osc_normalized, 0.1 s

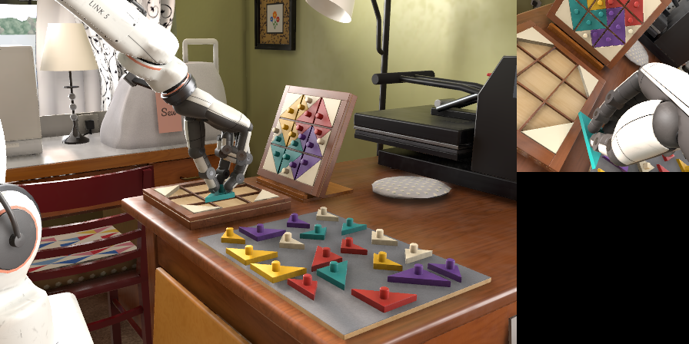R 475 281 95, 3 -2 -100, 99 17 2, 0, tips 21 58 176, 34 76 177, 8 83 178, -15 61 80, -31 59 72. Camera 89 -664 371, 44 87 -24, 89 -45 0

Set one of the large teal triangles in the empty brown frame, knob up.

[-0.007, 0.166, -0.003, 0.000, 0.000, 0.000, 1.00, 0.000, 0.000, 0.000, 0.000, 0.000, 0.000, 0.000, 0.000, 0.000, 0.000, 0.000, 0.000, 0.000, 0.000, 0.000]
